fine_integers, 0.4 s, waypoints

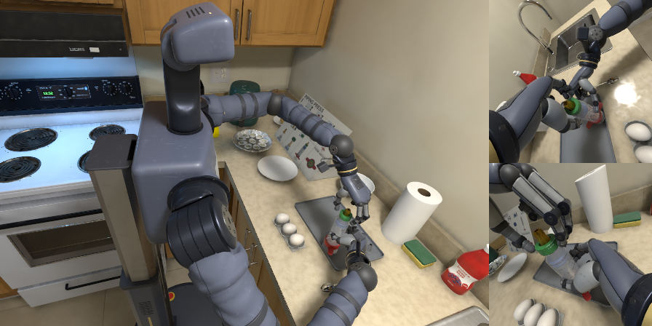R 541 -52 1021, -19 86 -47, 98 21 0, 40, tips 15 19 124, 23 74 125, 6 75 125, -10 43 56, -22 42 51. L 538 -50 1110, -1 0 -100, -43 90 0, 50, tips 15 -14 124, 24 -79 125, 6 -80 125, -10 -40 65, -22 -40 58. Base. Camera 50 -524 1719, 21 77 -61, 98 -20 9
54084,-5171,102133,-13643,-16849,-8155,3965,1494,1949,12404,2340,7359,12544,615,7470,12536,-1048,4271,5614,-2222,4221,5076,53829,-4953,111005,6869,-30592,-19,5031,1518,-1405,12414,2373,-7915,12519,623,-7957,12536,-1022,-4029,6529,-2188,-3977,5808,0,0,0

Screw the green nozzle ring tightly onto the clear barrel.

53995,-5210,102111,-13707,-16970,-8004,2508,1607,3908,12006,2242,6410,12418,588,6546,12308,-976,4211,5586,-2156,4128,5071,53727,-4978,111066,17332,-26109,-19,4986,1537,-1454,12414,2369,-7870,12516,621,-7963,12532,-1023,-4029,6632,-2083,-3874,5981,20,-2,-4
